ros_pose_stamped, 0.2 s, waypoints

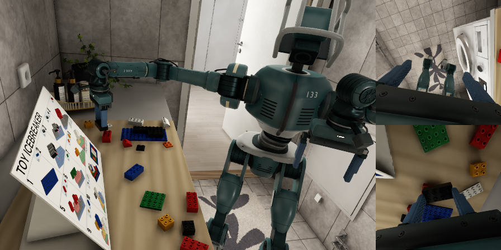R 279 -675 91, 0 -1 -100, -58 -81 1, 56. L 438 79 222, 0 0 -100, 0 -100 0, 110. Base. Camera 1032 -122 562, -86 -23 -45, -31 94 12
right_pose: {position: {x: 0.2790, y: -0.6750, z: 0.0908}, orientation: {x: 0.952, y: -0.307, z: -0.001, w: 0.003}}
right_gripper: {position: 0.0565}
left_pose: {position: {x: 0.4379, y: 0.0789, z: 0.2222}, orientation: {x: -1.000, y: 0.000, z: 0.000, w: 0.000}}
left_gripper: {position: 0.1100}
base: {forward: 0.0000, left: 0.0000, turn_left: 0.000}

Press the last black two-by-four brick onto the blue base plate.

right_pose: {position: {x: 0.2590, y: -0.6361, z: 0.0998}, orientation: {x: 0.987, y: -0.163, z: -0.001, w: -0.001}}
right_gripper: {position: 0.0474}
left_pose: {position: {x: 0.4380, y: 0.0788, z: 0.2224}, orientation: {x: -1.000, y: 0.000, z: -0.001, w: 0.000}}
